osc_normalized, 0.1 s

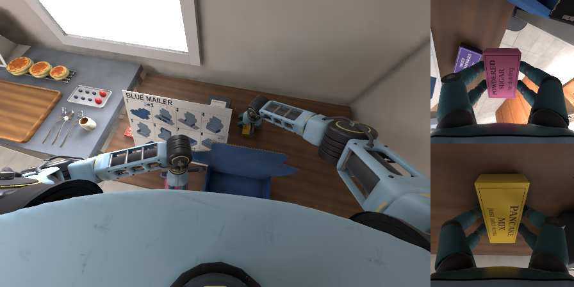R 556 -118 804, 24 0 -97, 4 100 1, 49, tips 19 -33 130, 19 33 131, -19 33 131, -19 -33 131. L 197 162 903, -29 19 -94, -93 -27 24, 44, tips 19 30 131, 19 -31 131, -19 -31 131, -19 30 131. Base. Head 6 66. Camera 112 8 1519, 40 4 -91, 11 -99 0

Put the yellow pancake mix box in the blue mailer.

[0.000, 0.000, 0.000, 0.000, 0.000, 0.000, 0.38, 0.000, 0.000, 0.000, 0.000, 0.000, 0.000, 0.000, 0.000, 0.000, 0.000, 0.000, 0.000, 0.010, -0.155, 0.007, -0.037, -0.073, -0.102, 0.47, 0.000, 0.000, 0.000, 0.000, 0.000, 0.000, 0.000, 0.000, 0.000, 0.000, 0.000, 0.000, 0.000, 0.000, 0.000, 0.000, 0.000]
